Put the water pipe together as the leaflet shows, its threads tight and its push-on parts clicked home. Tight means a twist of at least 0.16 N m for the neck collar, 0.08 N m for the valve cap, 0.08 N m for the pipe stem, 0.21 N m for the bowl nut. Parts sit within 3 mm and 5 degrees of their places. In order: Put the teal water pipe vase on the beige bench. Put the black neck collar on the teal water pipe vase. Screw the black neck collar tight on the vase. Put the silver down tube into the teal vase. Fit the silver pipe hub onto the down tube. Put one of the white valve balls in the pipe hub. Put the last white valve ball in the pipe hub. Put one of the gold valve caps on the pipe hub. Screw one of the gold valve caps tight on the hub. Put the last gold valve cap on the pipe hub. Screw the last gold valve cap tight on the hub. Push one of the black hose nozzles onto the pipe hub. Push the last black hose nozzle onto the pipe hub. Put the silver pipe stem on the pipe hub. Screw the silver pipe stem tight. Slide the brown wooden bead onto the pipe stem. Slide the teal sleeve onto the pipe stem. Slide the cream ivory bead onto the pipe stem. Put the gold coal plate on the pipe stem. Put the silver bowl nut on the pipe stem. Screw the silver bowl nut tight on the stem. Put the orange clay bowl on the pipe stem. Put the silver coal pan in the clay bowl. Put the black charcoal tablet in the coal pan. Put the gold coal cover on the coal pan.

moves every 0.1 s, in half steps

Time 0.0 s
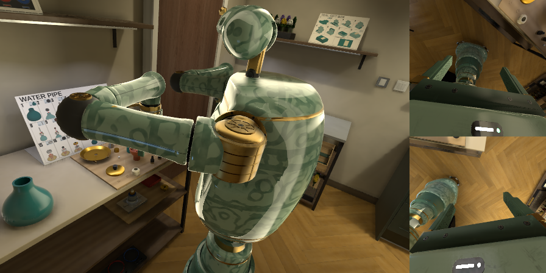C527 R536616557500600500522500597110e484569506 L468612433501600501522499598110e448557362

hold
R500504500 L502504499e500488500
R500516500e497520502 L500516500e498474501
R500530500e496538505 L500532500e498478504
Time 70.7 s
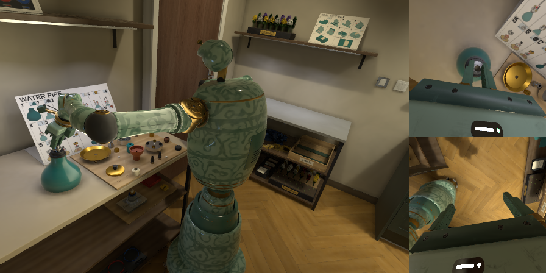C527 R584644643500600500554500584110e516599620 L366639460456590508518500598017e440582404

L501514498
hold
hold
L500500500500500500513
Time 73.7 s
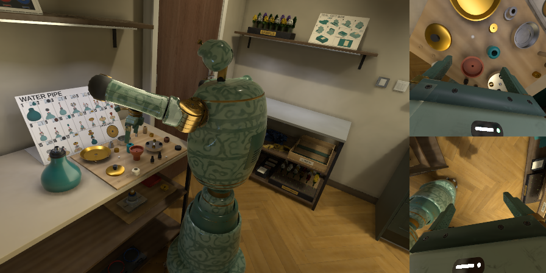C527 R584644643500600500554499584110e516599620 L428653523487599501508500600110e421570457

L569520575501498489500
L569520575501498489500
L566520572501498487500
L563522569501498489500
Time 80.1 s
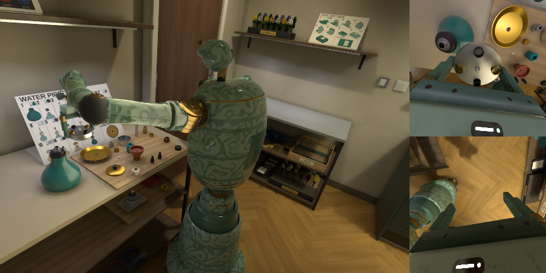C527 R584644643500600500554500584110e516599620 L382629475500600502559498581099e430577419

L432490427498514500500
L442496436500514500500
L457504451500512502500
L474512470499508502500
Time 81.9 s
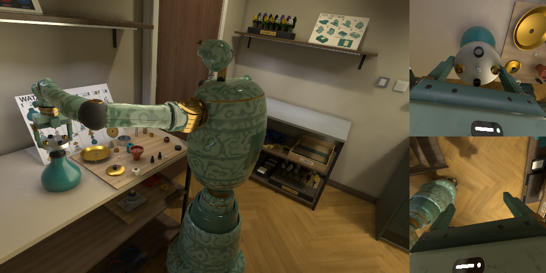C527 R584644643500600500554500584110e516599620 L368636460500600501568499573099e429581419

L500508500
L500506500
L502506500
L502508500
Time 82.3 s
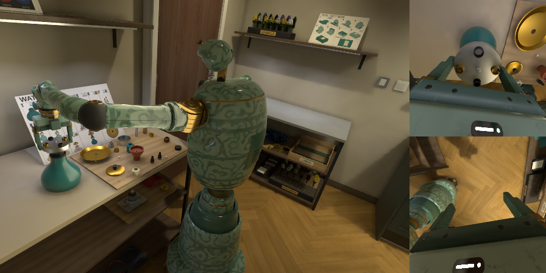C527 R584644643500600500554500584110e516599620 L368638460500600501568499573099e429582419

L502508500
L502506500
L502506500
L502506500
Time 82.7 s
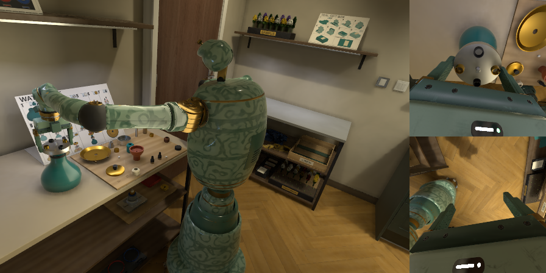C527 R584644643500600500554500584110e516599620 L368641460500600501568499573099e429583419

L502504500
L502502500
L502496500
hold
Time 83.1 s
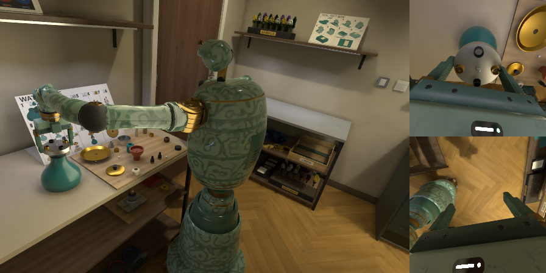C527 R584644643500600500554500584110e516599620 L368641460500600501568499573099e429583419

hold
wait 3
L500502500
L500506500
L502510500
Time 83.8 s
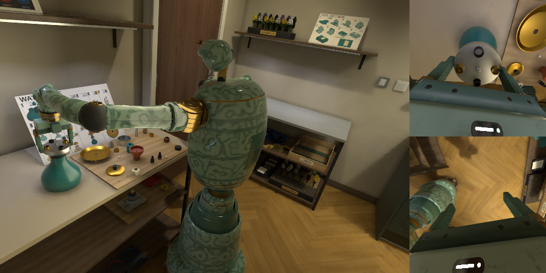C527 R585644643500600500554500584110e516599620 L368641460500600501568499573099e429583419

L502514500
L502518500
L502522500
hold
L501522498501500498500
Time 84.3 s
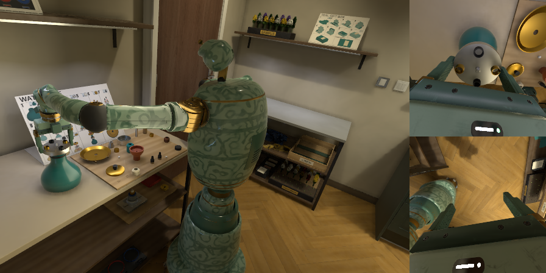C527 R585644643500600500554500584110e516599620 L368641460499600501568500573099e429583419

hold
hold
L501514498500500498500
L501508498500500500500
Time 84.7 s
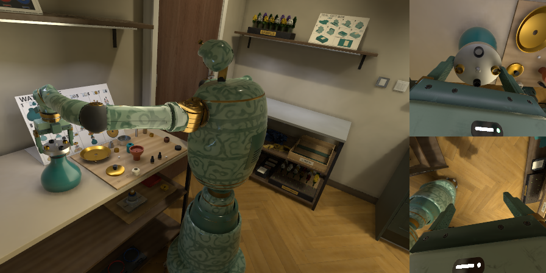C527 R585644643500600500554500584110e516599620 L368642460499600502568499573099e429583419

L502504500
L502498500
L502496500
L502494500
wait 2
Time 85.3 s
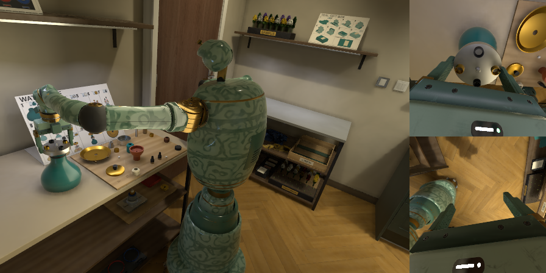C527 R584644643500600500554500584110e516599620 L368642460499600502568499573099e429583419

hold
L502496500500500500511
hold
hold
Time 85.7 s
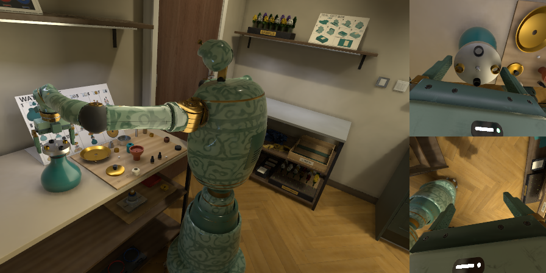C527 R584644643500600500554500584110e516599620 L368641460499600502568499573110e429583418

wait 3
L502500500
hold
hold
L502502500
hold
hold
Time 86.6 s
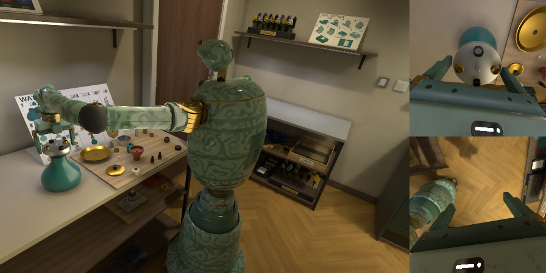C527 R584644643500600500554500584110e516599620 L368642460499600502568499573110e429583418

hold
L502478500
L502456500
L508446506
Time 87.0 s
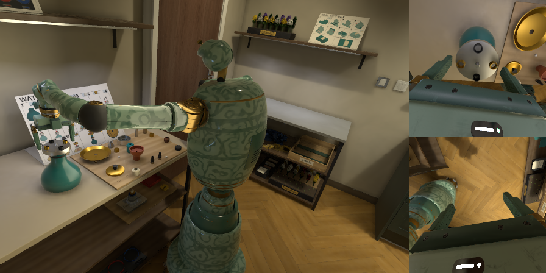C527 R584644643500600500554500584110e516599620 L369635460499600502568499573110e430582418

L515446517
L531456540
L549470562
L560480575
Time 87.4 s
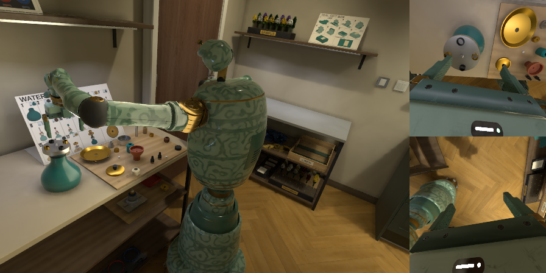C527 R584644643500600500554500584110e516599620 L377627471498600502568500573110e430579419

L564486583500500498460
L567504584500500498460e488486526
L564524583500500498460e487488530
L558548574501500498460
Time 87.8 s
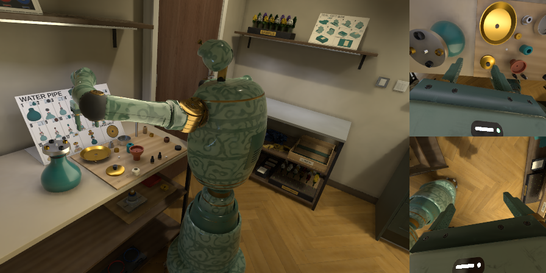C527 R584644643500600500554500584110e516599620 L391629489499600501568500574050e428576424

L552568565502500500461
L548578558
L545584557
L543586555
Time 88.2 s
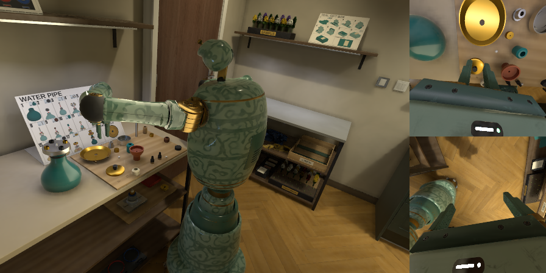C527 R584644643500600500554500584110e516599620 L401647502499600501568500574026e424580431

L545586555
L545586555
L542584553500500498500
L531578540
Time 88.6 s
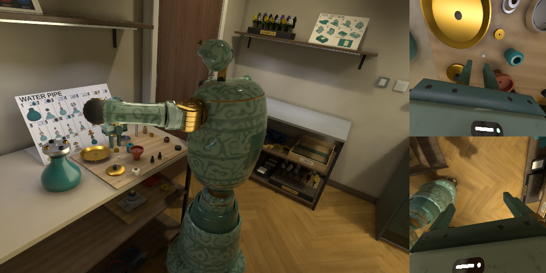C527 R584644643500600500554500584110e516599620 L410665513500600500568500574026e420588443

L521570526
L511554512
L505536503
L502518501
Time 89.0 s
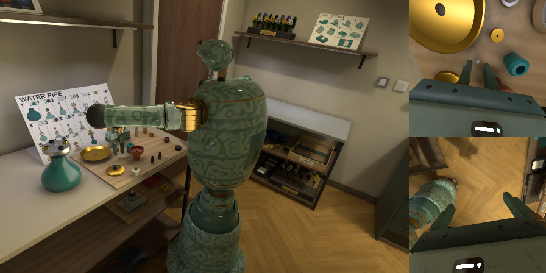C527 R584644643500600500554500584110e516599620 L412676516500600500568500574026e420595448

hold
hold
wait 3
L500498498
hold
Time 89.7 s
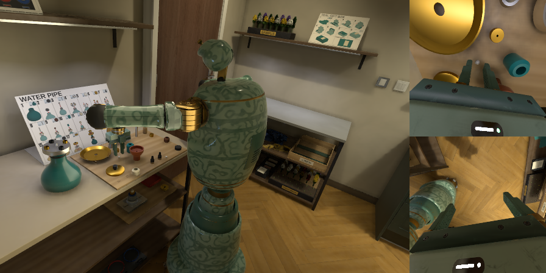C527 R584644643500600500554500584110e516599620 L412676516500600501568499574026e420595448

hold
hold
L500502500
L502506500
L502508500
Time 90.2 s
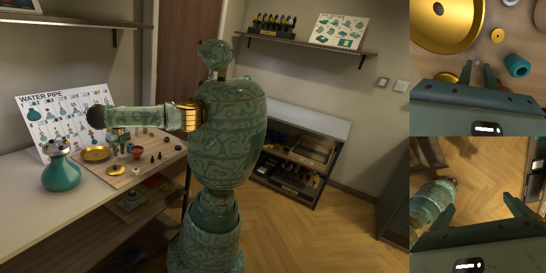C527 R584644643500600500554500584110e516599620 L412677516500600501568499574026e420595448

L500508498
L500508498
L502508500
L502510500
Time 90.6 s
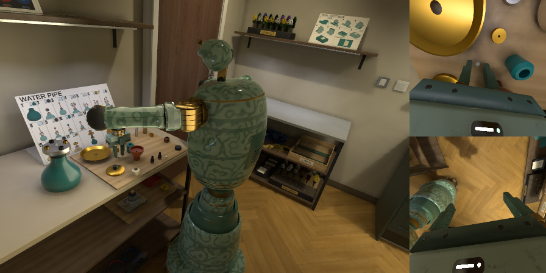C527 R584644643500600500554500584110e516599620 L412679516500600501568500574026e420597448

L500510500
L500508500
L502508500
L502506500
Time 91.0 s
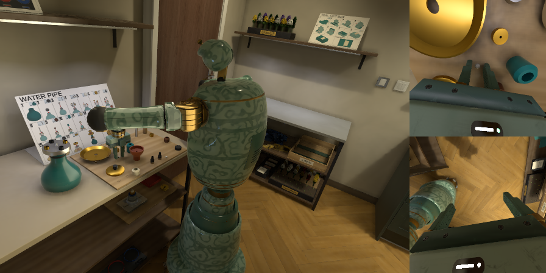C527 R584644643500600500554500584110e516599620 L412681516500600501567499574026e420598449

L500502500500502500500
hold
hold
L501500498500500500474
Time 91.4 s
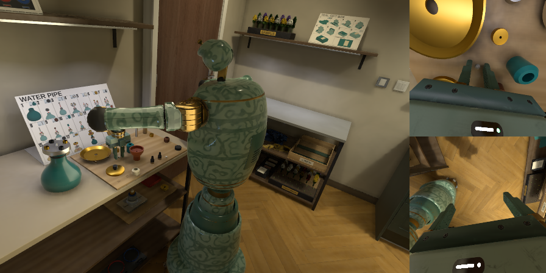C527 R584644643500600500554500584110e516599620 L412681516500600501568499573023e420598449

hold
hold
L500498500
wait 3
L500480500e497482497
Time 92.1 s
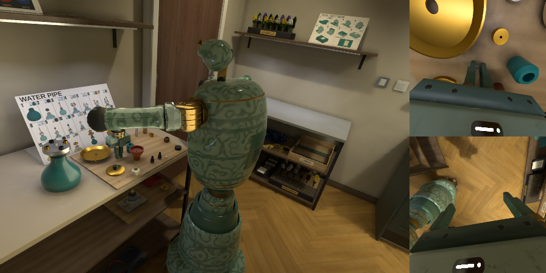C527 R584644643500600500554500584110e516599620 L412681516500600501568499573010e420598449

L497458495
L486444479
L472438462
L460434446
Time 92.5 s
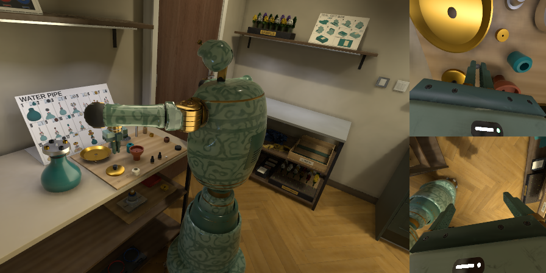C527 R584644643500600500554500584110e516599620 L408670511500600501568499573010e420591443

L454432440500500500500
L453430436
L450430434
L450430434
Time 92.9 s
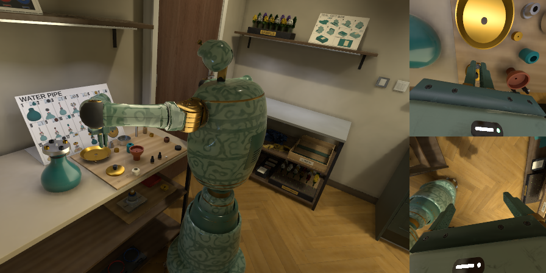C527 R584644643500600500554500584110e516599620 L398655497500600502568499573010e424585430

L450430434
L451430436
L451430436
L450430434
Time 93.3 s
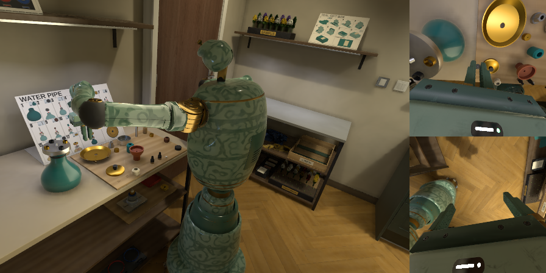C527 R584644643500600500554500584110e516599620 L387639483500600502568499573010e428581422

L450432434
L448436433
L447446431
L444474426e503490497
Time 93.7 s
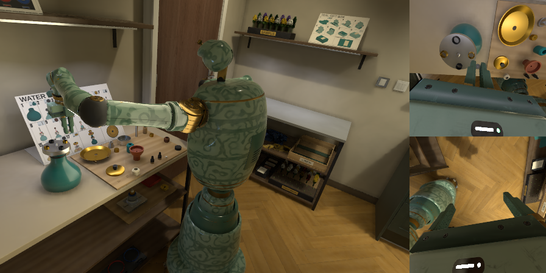C527 R584644643500600500554500584110e516599620 L376626468500600502568498573010e430578419

L441502424
L450522434
L462532450
L476532471
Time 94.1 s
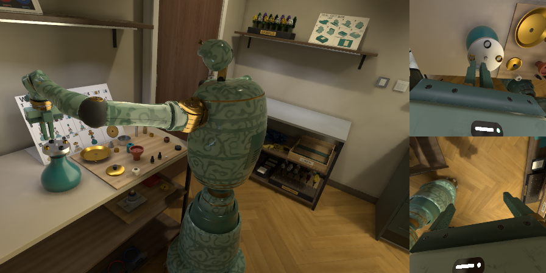C527 R584644643500600500554500584110e516599620 L365629454500600502568498573010e429580420

L490526486
L497516495
hold
hold
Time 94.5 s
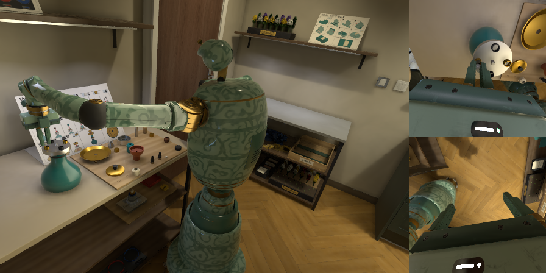C527 R584644643500600500554500584110e516599620 L363633452500600501568499573010e429581420

hold
L502500500
L502502501
L500506502
L500506502
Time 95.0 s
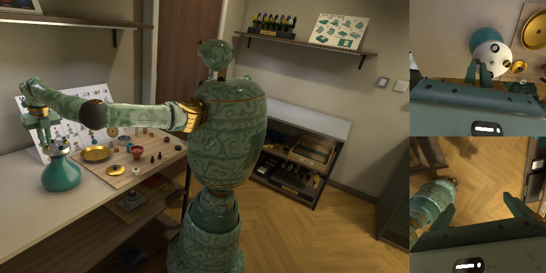C527 R584644643500600500554500584110e516599620 L363634453500600501568499573010e429581420

L500506500
L500508500
L502506500
L502502500
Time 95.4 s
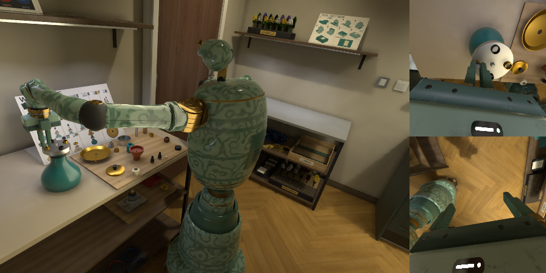C527 R584644643500600500554500584110e516599620 L363635453500600501568499573010e429582420

hold
hold
L500498500500500500510
hold
hold
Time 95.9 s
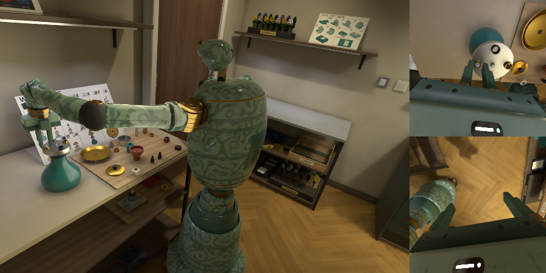C527 R584644643500600500554500584110e516599620 L363635453500600501568499573020e429582420

hold
hold
hold
hold
L502480500
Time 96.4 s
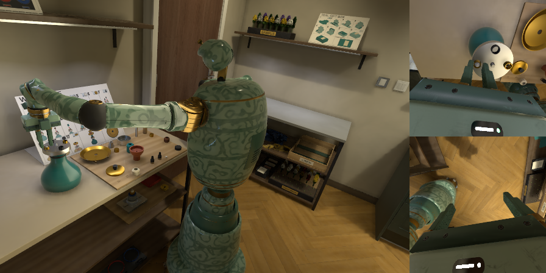C527 R584644643500600500554500584110e516599620 L363635453500600501568499573020e429582420

L504462501
L517460510500506500500
L535472522500512500500
L555486540500518500500
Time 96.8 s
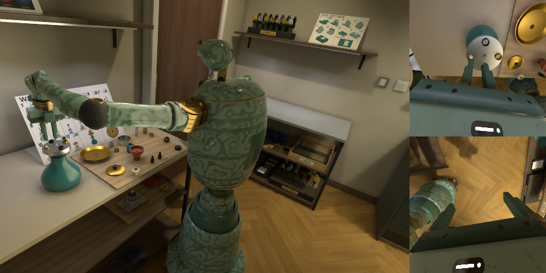C527 R584644643500600500554500584110e516599620 L369628457499600501573500569020e430580418

L573498554500522500506
L583512557500526498500
L587524558500528498500
L588532560500526498500
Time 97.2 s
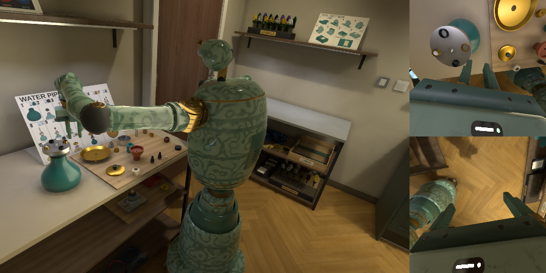C527 R584644643500600500554500584110e516599620 L386631469499600500584501554026e433581413

L586534561501526498500
L586536561501526498500e497504503
L583536559501526498500e494500508
L585536559501528498500e489502515
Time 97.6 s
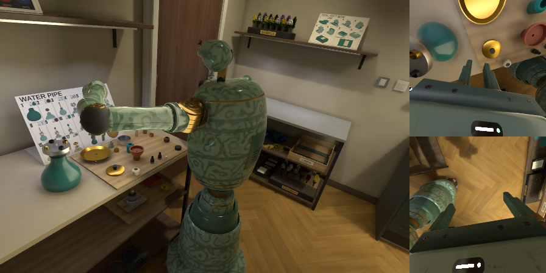C527 R584644643500600500554500584110e516599620 L405639482499600501593500536026e432582414

L585536559500528498500
L585536559500526500500
L585538559502526500500
L583536559501526498500
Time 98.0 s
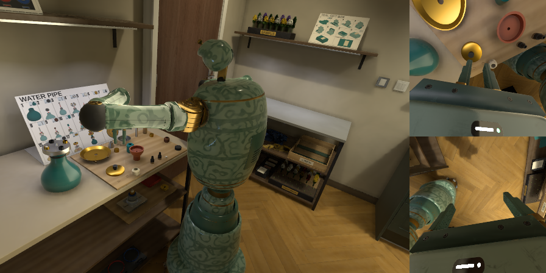C527 R584644643500600500554500584110e516599620 L423647495499600500599501516026e428583421

L585534559501526498500
L585536559502526500500
L585536559500528500500
L585536559500528500500
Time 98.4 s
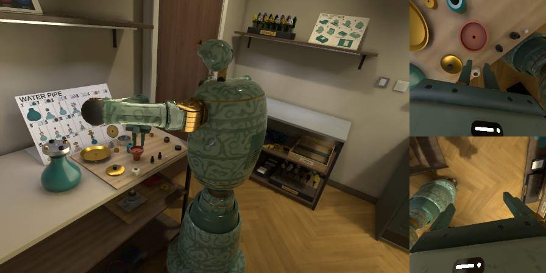C527 R584644643500600500554499584110e516599620 L442655508499600500600501496026e422586437

L583536559502526500500
L583536559501526498500
L585534559501526498500
L583534557502526500500
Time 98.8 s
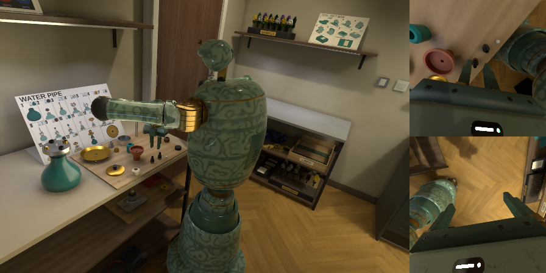C527 R584644643500600500554499584110e516599620 L460663521500600500597500476026e419592460

L578536554502526500500
L562544542500522500500
L540548529500516500500
L520542515502510500500
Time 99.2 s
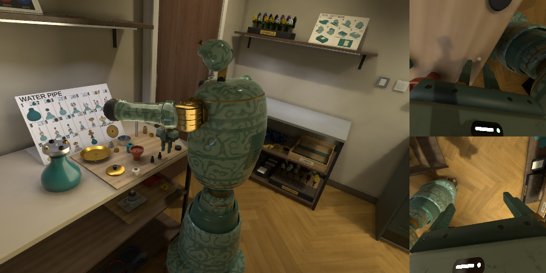C527 R584644643500600500554500584110e516599620 L472673529500600500593500462026e423600478

L507530504
L502516500
hold
hold
hold
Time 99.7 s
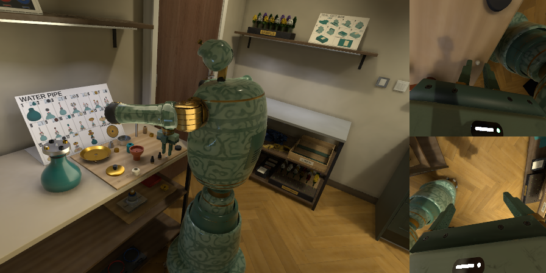C527 R584644643500600500554500584110e516599620 L472676530500600500592500462026e424603478

L500502498
L500506498
L500508498
L500508498
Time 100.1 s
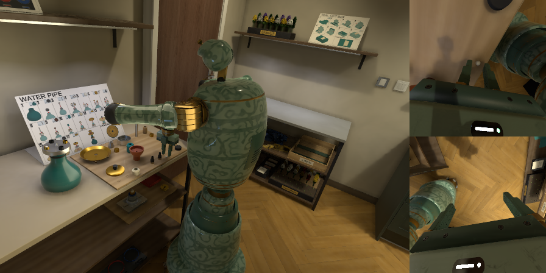C527 R584644643500600500554500584110e516599620 L472677529500600500592500462026e424604478

L500508498
L501508498
L501508498
L500510500
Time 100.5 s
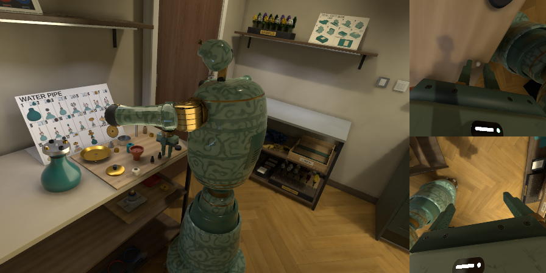C527 R584644643500600500554500584110e516599620 L472679529500600500592500462026e424605478

L500510500
L502508500
L502506500
hold
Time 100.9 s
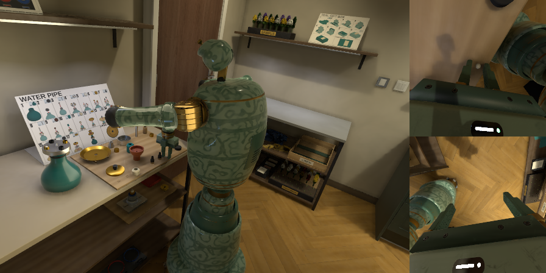C527 R584644643500600500554500584110e516599620 L472681529500600500592500462026e424607478

hold
L500498498500500500474
hold
hold
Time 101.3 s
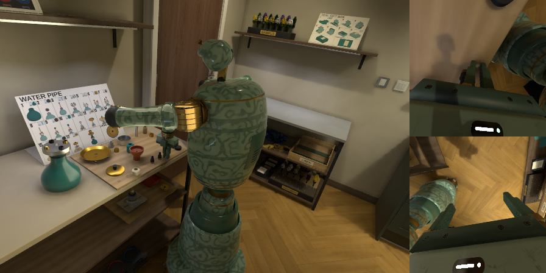C527 R584644643500600500554500584110e516599620 L472681529500600500592500462010e424607477

hold
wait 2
L500480500
L500456498
L493436496500502500500
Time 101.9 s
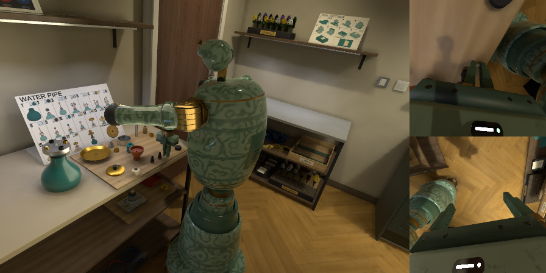C527 R584644643500600500554500584110e516599620 L472677529500600501592500462010e423603477

L483426490
L463434476
L443450463500502498500
L428462452
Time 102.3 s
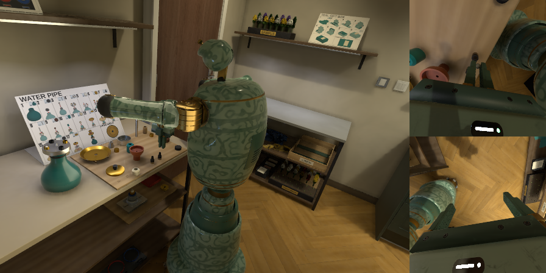C527 R584644643500600500554500584110e516599620 L464663524501600501592500460010e420592467

L419468448498502500500
L414468447
L414468446498502500500
L412470446
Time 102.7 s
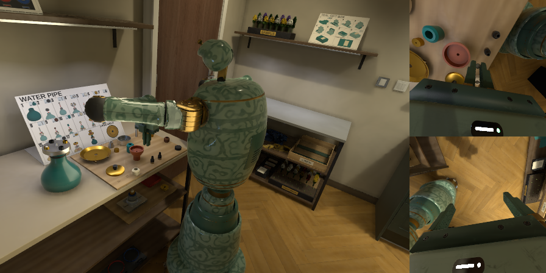C527 R584644643500600500554500584110e516599620 L445655513501600501591500459010e420587445

L412470446500502502500
L414468446
L416468445498502500500
L412468446
